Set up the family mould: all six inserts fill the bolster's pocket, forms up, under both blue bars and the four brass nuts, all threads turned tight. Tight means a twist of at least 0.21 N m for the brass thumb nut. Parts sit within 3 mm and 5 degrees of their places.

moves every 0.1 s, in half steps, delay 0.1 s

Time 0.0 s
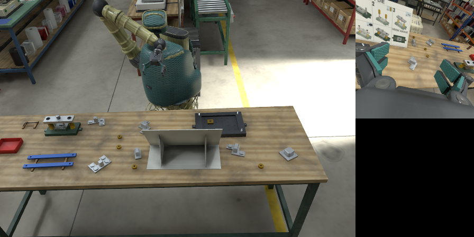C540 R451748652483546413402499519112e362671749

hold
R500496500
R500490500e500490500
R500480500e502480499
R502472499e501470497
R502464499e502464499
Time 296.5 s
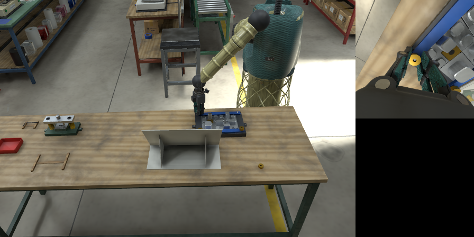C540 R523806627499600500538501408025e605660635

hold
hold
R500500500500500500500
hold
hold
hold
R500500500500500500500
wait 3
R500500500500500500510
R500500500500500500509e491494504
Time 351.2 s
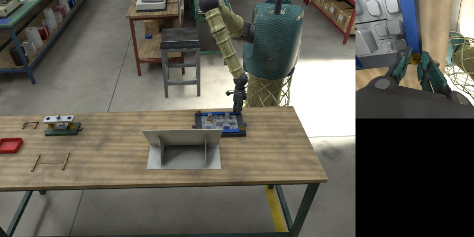C540 R587805627500600501545499589025e541644668

R504498495498560501500
R504498495497558499500e542480492
R504498495499558498500
R504498495500558500500
R504498495500558500500
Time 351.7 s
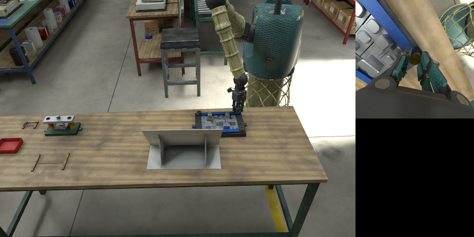C540 R587805627500600501584499554025e551639666

R504498495498560501500
R504498495498560501500
R504498495498558501500
R504498495500556500500e539488494
R504498495499544498500
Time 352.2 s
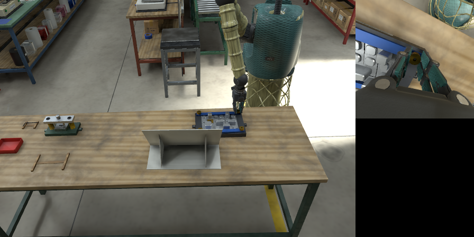C540 R587805627500600501600500506025e563635663

R500500500500496500500
hold
hold
R502500499
hold
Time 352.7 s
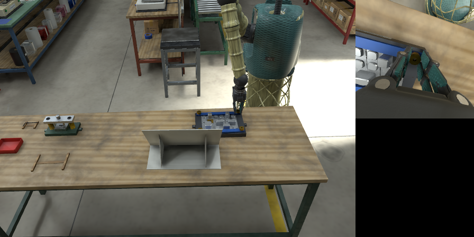C540 R587805627500600501600500498025e564635663

hold
R502500499500508500500
R502500499500516500500
R502500499500514500500
hold
hold
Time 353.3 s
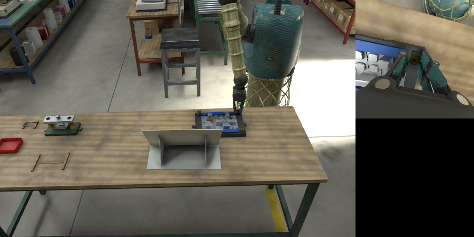C540 R587805627500600501600500492025e566635663

R502500499500504500510
R502500499500504500509
hold
hold
hold
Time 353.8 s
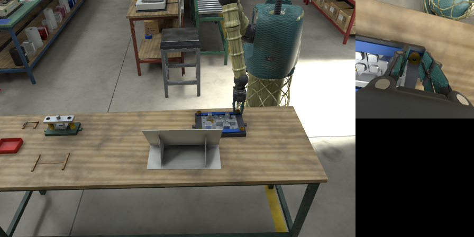C540 R587805627500600502600500491034e566635662

hold
R500480500
R501456502497500499500
R501426502487500501500
R500406500478498502536e539420587
R502398499470500505500e568412597
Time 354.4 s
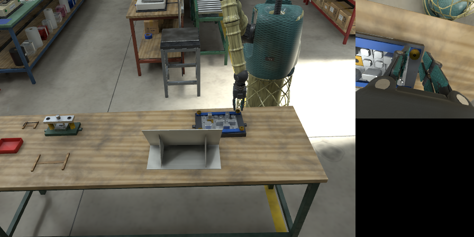C540 R587794627499600495600500490034e569623676

R502400499467500505500e596414597
R502420499473500503500e581436581
R501444497485500503500
R499474498494500502500
hold
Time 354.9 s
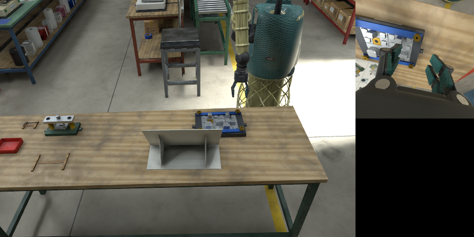C540 R588774627496596474600501490070e584609693

hold
R502500499
hold
hold
hold
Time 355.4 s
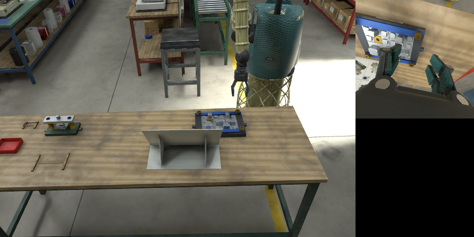C540 R587773627496596473600501490070e584608694

hold
hold
hold
hold
hold
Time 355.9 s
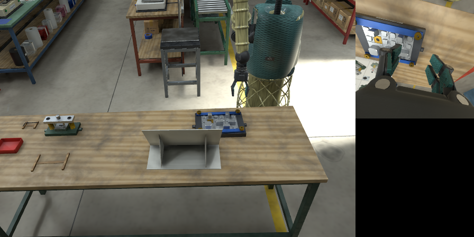C540 R587773627496596473600501490070e584608694

hold
hold
hold
hold
hold
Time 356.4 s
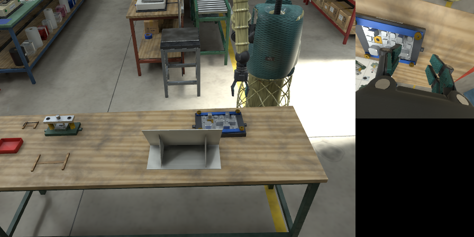C540 R587773627496596473600501490070e584608694

done
